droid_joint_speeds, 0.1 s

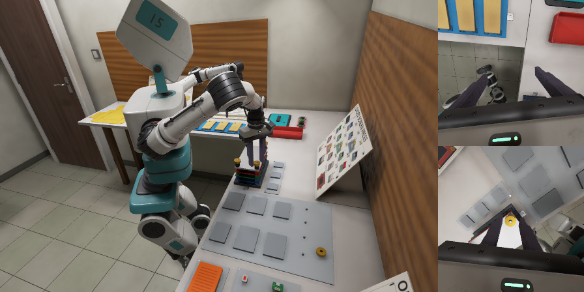R joints 129 22 -129 108 -59 62 138, 414 -105 936, 0 -1 -100, -95 -31 0, 42. L joints 94 65 -79 111 97 -103 -55, 411 309 979, 0 0 -100, 97 -22 0, 122. Torso joints 327. Base. Camera 226 -939 1516, 4 86 -50, 99 -10 -9

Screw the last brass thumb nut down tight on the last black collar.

[0.09, 0.19, 0.07, -0.06, 0.06, 0.25, -0.36, 0.67, 0.00, -0.02, 0.00, -0.02, 0.00, 0.00, 0.00, 0.05, -0.001, 0.000, 0.000, 0.00]
